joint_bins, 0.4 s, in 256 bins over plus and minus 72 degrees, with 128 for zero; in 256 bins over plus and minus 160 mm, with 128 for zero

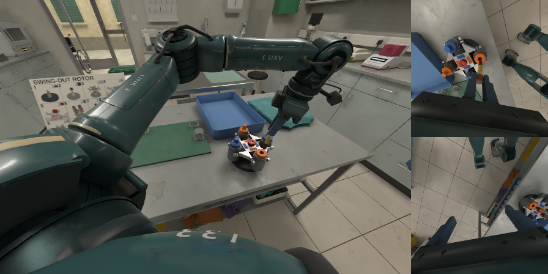R joints 137 46 -107 109 -54 97 -120, 370 -190 332, 0 0 -100, 0 100 0, 110. L joints 109 14 -99 77 -75 100 -16, 493 70 225, -3 19 -98, -97 -23 -2, 14. Torso joints 310. Base. Head 35 41. Camera 98 48 487, 62 43 -66, 57 -82 0

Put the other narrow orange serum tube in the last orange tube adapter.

128 128 128 128 128 128 128 255 123 129 124 130 126 121 128 0 129 128 128 128 128 128
